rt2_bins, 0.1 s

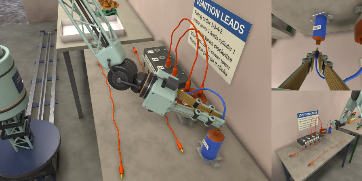R 918 -739 194, 81 -47 -36, 50 86 0, 14. Camera 539 -1132 712, 20 74 -64, 97 -26 0

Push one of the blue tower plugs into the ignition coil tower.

0 128 128 125 128 128 128 255
